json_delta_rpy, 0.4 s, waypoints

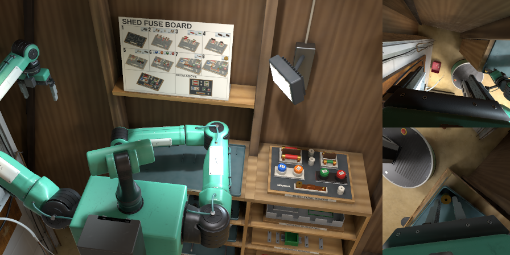R 410 147 28, 0 0 -100, 68 74 0, 29. L 499 478 341, 0 0 -100, 0 -100 0, 110. Base. Camera -673 -312 1387, 71 12 -69, 15 -99 -2

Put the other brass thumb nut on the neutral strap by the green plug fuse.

{"right": {"position": {"x": 0.3, "y": 0.0, "z": -5.9}, "rotation": {"roll": 0.1, "pitch": 0.0, "yaw": 0.1}}, "left": {"position": {"x": 0.0, "y": -0.2, "z": 0.1}, "rotation": {"roll": 0.1, "pitch": -0.1, "yaw": 0.0}}, "base": {"forward": 0.0, "left": 0.1, "turn_left": 0.0}}
